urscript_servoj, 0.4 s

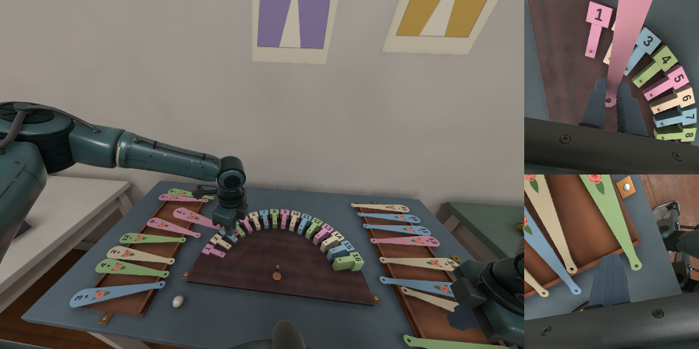R joints 117 94 -128 135 -99 84 -33, 283 -356 103, 0 -1 -100, -97 25 0, 0. L joints 107 30 -120 104 96 -71 148, 446 142 107, 4 11 -99, 98 -21 1, 14. Torso joints 386. Base. Camera 117 10 533, 82 10 -56, 11 -99 0
servoj([2.0495, 1.6479, -2.2376, 2.3587, -1.7359, 1.4685, -0.5822]) # right
rq_move(255) # right
servoj([1.8697, 0.5180, -2.1007, 1.8199, 1.6677, -1.2400, 2.5888]) # left
rq_move(223) # left
set_torso([0.386])
set_base([0.000, 0.000, 0.0000])

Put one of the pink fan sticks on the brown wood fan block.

servoj([2.0495, 1.6488, -2.2376, 2.3581, -1.7358, 1.4680, -0.5836]) # right
servoj([1.8685, 0.2685, -2.0599, 1.8571, 1.6842, -1.2611, 2.8333]) # left
rq_move(255) # left
